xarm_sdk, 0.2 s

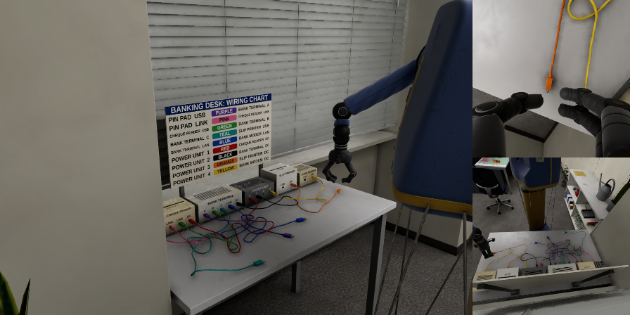R 459 -709 54, 1 -10 -99, 100 0 1, 25, tips 0 -25 159, 15 23 160, -15 23 160. Camera 118 1081 721, 44 -85 -29, -89 -45 -2
arm.set_servo_cartesian([459.3, -709.3, 54.1, 179.5, 5.8, 89.9])
arm.set_gripper_position(140)
arm.move_thumb(0.0, -24.5, 158.7)
arm.move_index(15.2, 22.9, 160.5)
arm.move_middle(-15.2, 23.1, 160.1)

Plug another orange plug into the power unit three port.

arm.set_servo_cartesian([455.1, -714.3, 51.6, 179.7, 6.2, 88.9])
arm.set_gripper_position(141)
arm.move_thumb(0.0, -24.7, 158.8)
arm.move_index(15.2, 23.1, 160.4)
arm.move_middle(-15.2, 23.5, 160.4)
